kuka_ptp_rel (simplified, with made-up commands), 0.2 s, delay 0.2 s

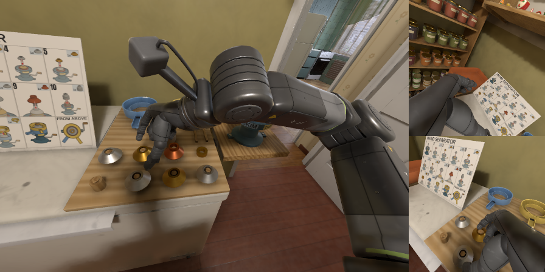R joints 121 41 -73 124 -98 69 -89, 455 2 116, -9 53 -84, 98 18 1, 48, tips 15 3 124, 15 90 125, 6 44 74, -10 40 66, -22 39 60. L joints 68 129 30 109 114 -94 112, 257 345 423, 82 -35 -46, -40 -92 -1, 96, tips 15 12 123, 21 -106 124, 4 -106 125, -13 -107 122, -28 -104 102. Torso joints 108. Base. Head -20 24. Camera 229 -30 331, 70 -31 -64, -33 -94 10

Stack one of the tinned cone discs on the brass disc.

R: PTP_REL {A1 -2.28, A2 -0.02, A3 -1.28, A4 1.28, A5 -3.63, A6 -1.18, A7 1.34}
R: GRIP(48.7)
L: PTP_REL {A1 0.03, A2 -0.05, A3 -0.04, A4 0.03, A5 -0.03, A6 -0.01, A7 0.00}
